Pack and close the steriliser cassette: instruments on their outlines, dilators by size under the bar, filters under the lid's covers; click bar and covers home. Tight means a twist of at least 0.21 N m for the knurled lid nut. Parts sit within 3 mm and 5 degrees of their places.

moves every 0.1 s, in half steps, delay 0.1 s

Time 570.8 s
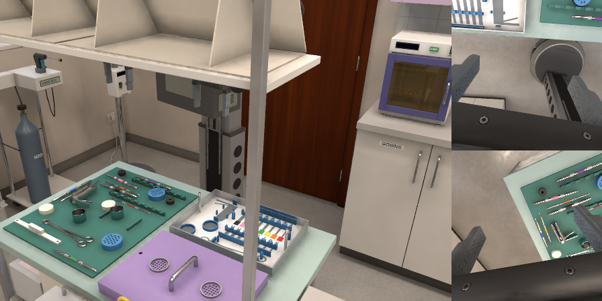C526 R407607605500600500576500434110e404525676 L490610552500600500424500565110e545534584

hold
B500500502
B500500506
B500500513
B500500520
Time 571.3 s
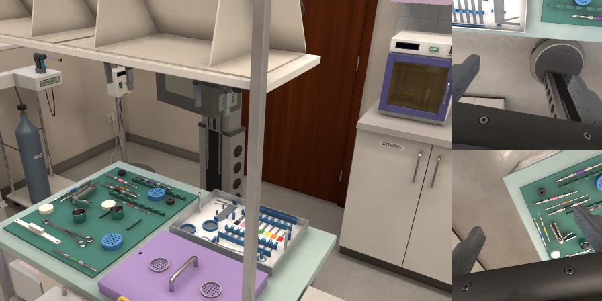C526 R408607604500600500576500435110e404525676 L491610552500600500424500565110e546534584

L503500499 B500500527
B500500533
R503500499 B500500539
L502500501 B500500545
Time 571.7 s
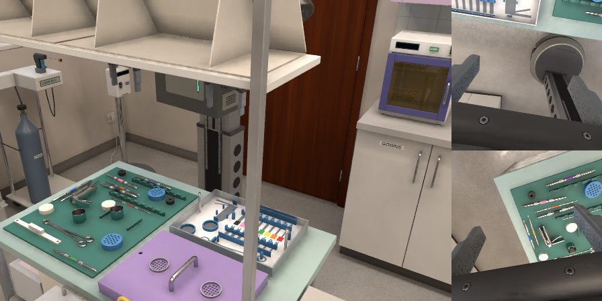C526 R415607599500600500581500441110e405525671 L503610553500600500419500558110e554534589

B500500551
B500500556
B500500561
L502498501 B501500566
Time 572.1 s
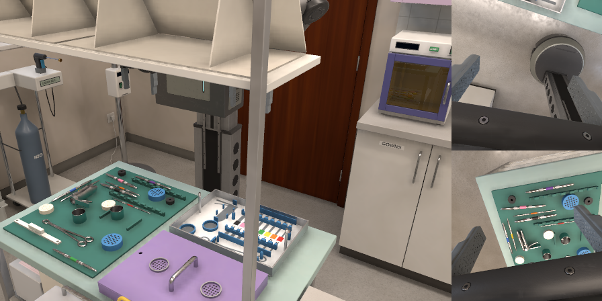C526 R430607591500600500589500454110e410525661 L524610559500600500411500546110e568534601

B501500570
B500500575
L502500501 B500500578
R503498502 B500500581
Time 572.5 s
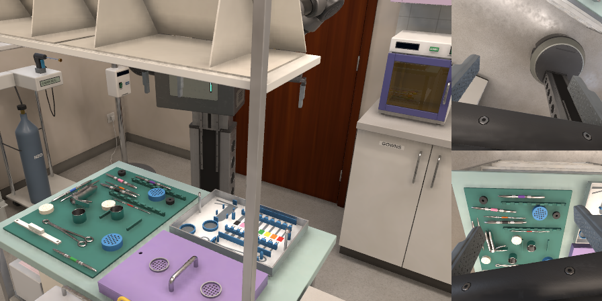C526 R452607583500600500596500473110e417525648 L550610570500600500404500527110e584534621

B500500584
B500500586
B501500589
B501500590
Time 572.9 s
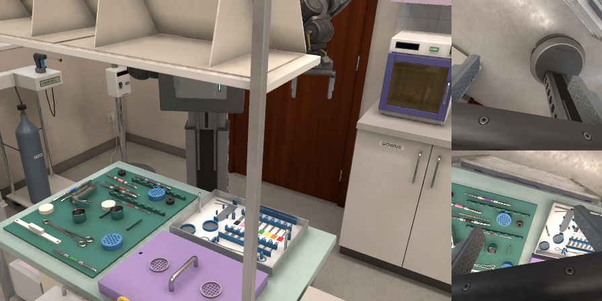C526 R480607580500600500600500497110e430525635 L578610591500600500400500503110e599534648

B500500591
B500500591
B500500591
B500500589
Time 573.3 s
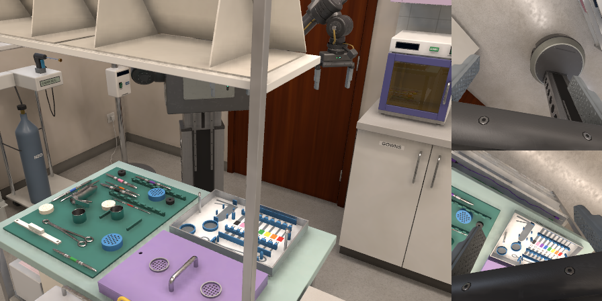C526 R509607584500600500597500523110e447525625 L601610621500600500403500477110e607534680

B500500588
B500500588
B501500586
B501500583
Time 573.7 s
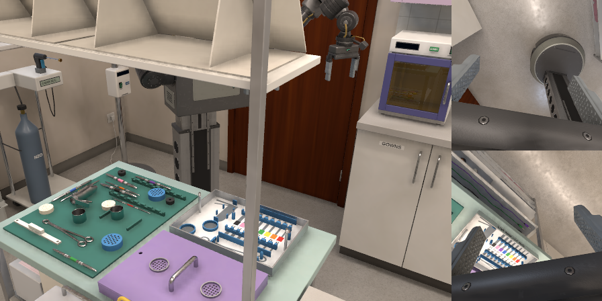C526 R535607595500600500589500546110e465525619 L615610653500600500411500454110e606534713

B500500579
B500500576
B500500572
B500500567
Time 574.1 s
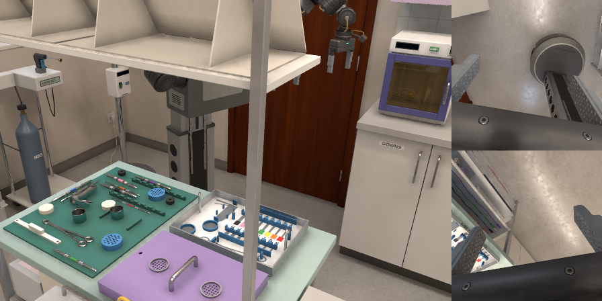C526 R556607611500600500576500565110e483525618 L621610685500600500424500435110e599534741

B500500563
B500500559
R499500497 L499500497 B500500553
B500500547
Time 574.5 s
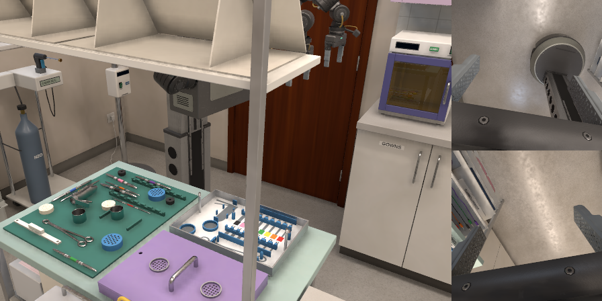C526 R570607626500600500564500577110e497525620 L620610710500600500436500423110e588534763

B501500540
B500500535
R498500496 B500500529
L499500497 B500500522
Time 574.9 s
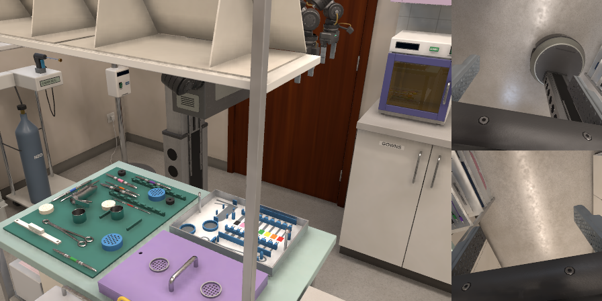C526 R577607636500600500555500584110e506525623 L618610726500600500446500416110e579534775

B500500515
B500500508
L499498497 B503500500
B511500487
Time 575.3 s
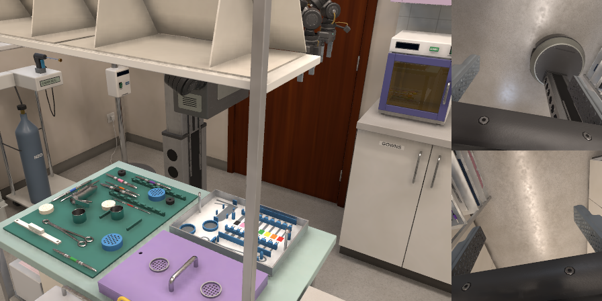C526 R579607640500600500551500586110e509525624 L616610731500600500449500414110e575534780

B524499470
R505504493 L506502492 B538498453
R509506484 B549497442
L509504484 B558497434
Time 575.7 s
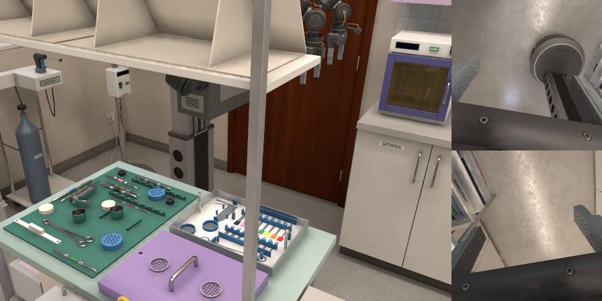C526 R581606626500600499559500581110e511525618 L628609713500600499441500419110e588534768

B563496428
L498498496 B563496425
L497498498 B559496429
B553497438
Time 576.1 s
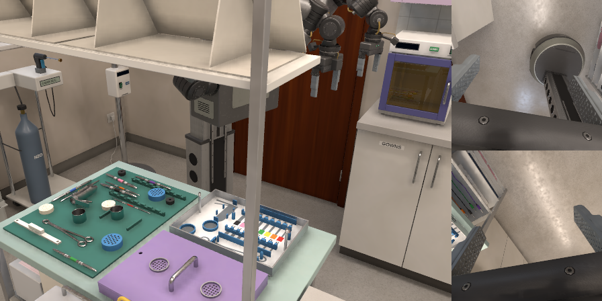C526 R586607589500600500575500567110e514525598 L650610664500600500426500433110e621534729

B544498449
L495498507 B532498463
R498496511 B519499478
L496496512
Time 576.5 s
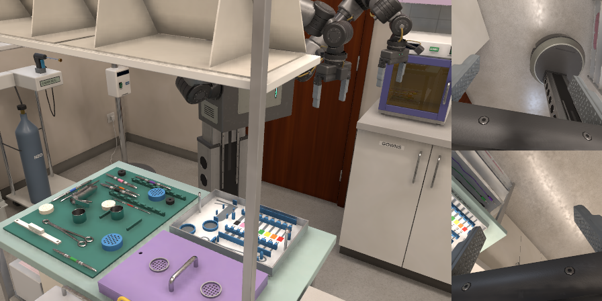C526 R584607565500600501583500556110e514525582 L658610631500600501417500444110e639534696

hold
R498496511 L496498512
hold
hold
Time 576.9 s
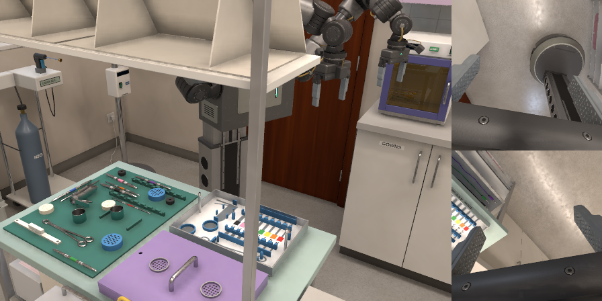C526 R584606567500600500583500556110e515525581 L657609633500600500417500444110e641534694

hold
hold
hold
L499498504
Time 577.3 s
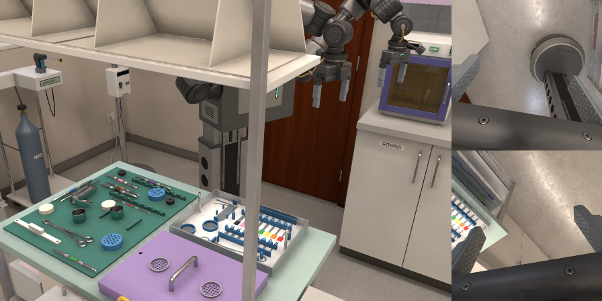C526 R584607565500600500583500556110e515525581 L658610631500600500417500444110e641534694

hold
hold
hold
L498498499
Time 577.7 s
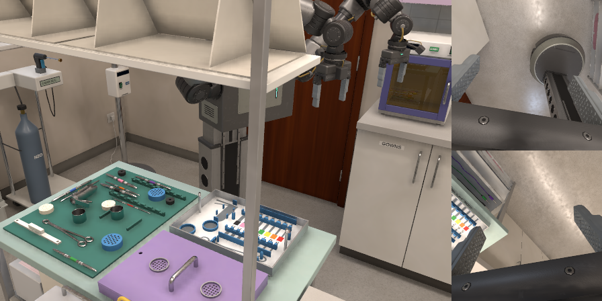C526 R584607565500600500583500556110e515525581 L658610632500600500417500444110e641534694

R499500502e502496497 L499492502e500494500
Re503490495 L499486502e500488500
Re505484493 L500482500e500480500
Re506482492 L498478499e500476500
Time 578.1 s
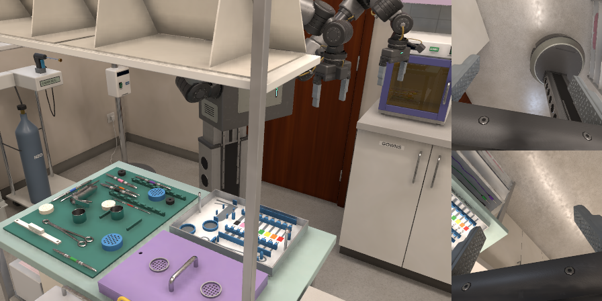C526 R584607566500600500583500556110e515524581 L658608632500600500417500444110e641533694

Re507480490 L500474500e500472500
R500502500e509476487 L500468500e502468501
Re511474488 L500464500e502464501
Re512472486 L500460500e500460500
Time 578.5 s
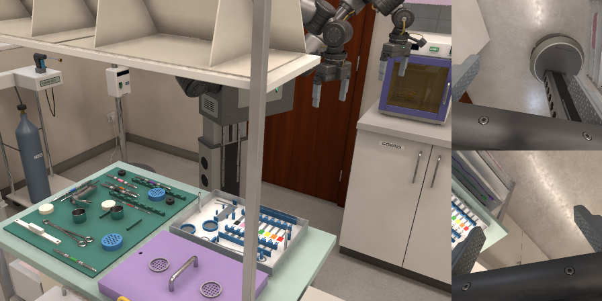C526 R584607565500600500583500556110e516520579 L658603632500600500417500444110e641528694

Re512470486 L500456500e500458500
Re513468485 L498454499e500454500
Re516468484 L498452499e500452500
Re516468484 L497452501e500452500
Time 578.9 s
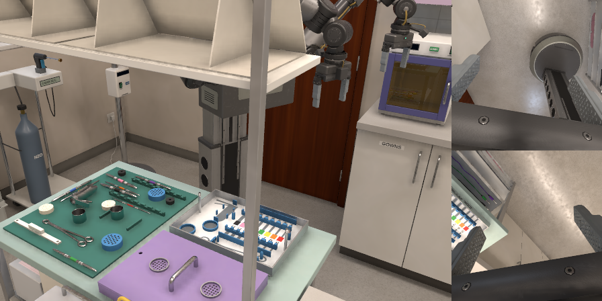C526 R584607566500600500583500556110e519515577 L658594632500600500417500444110e641520694

Re517470485 L500448500e500452500
Re517470485 L500448500e498450499
Re517470485 L500448500e498450499
Re519470486 L500450500e497450501
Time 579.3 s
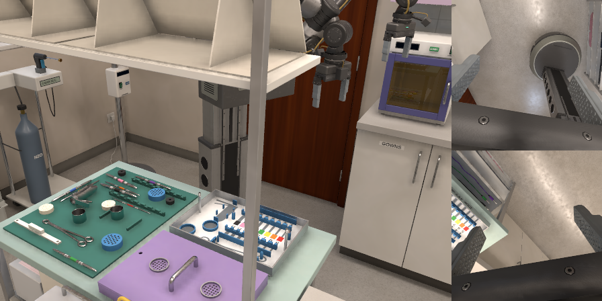C526 R585607566500600500583500556110e522509574 L658585632500600500417500444110e641511694

Re519472486 L500450500e500452500
Re519472486 L500454500e500452500
Re519472486 L499454502e502454501
Re520474489 L499460502e504456501
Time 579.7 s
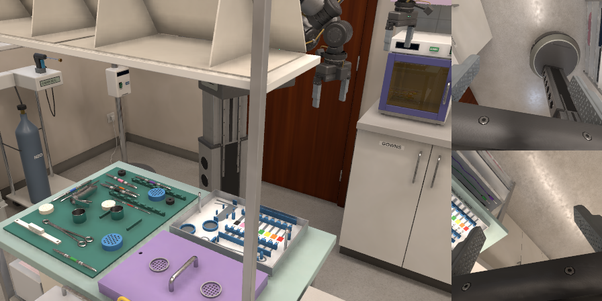C526 R584607565500600500583500556110e526504571 L658575632500600500417500444110e640501693

Re517478490 L498462499e504460501
R498498499e516480491 L498466499e503464499
Re513484492 L498470499e500470500
Re509488494 L500476500e500476500
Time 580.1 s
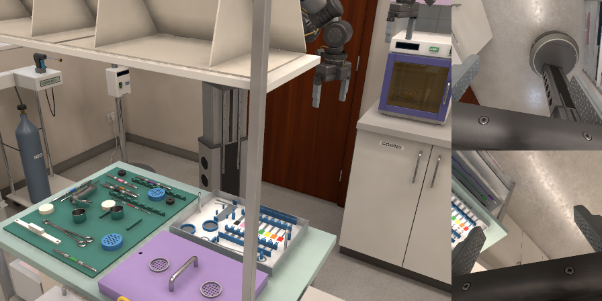C526 R584607565500600500583500556110e529499569 L658568632500600500417500444110e641494694

Re508490496 L500480500e498480499
R499498502 L500484500e498486499
Le500490500
R500498500
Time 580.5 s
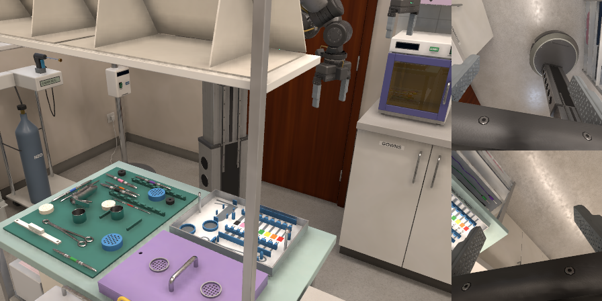C526 R584607566500600500583500556110e531497568 L658565632500600500417500444110e641490694

L500498500
hold
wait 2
R487508494500504500500e492506480
R473520486500508500500e483516457
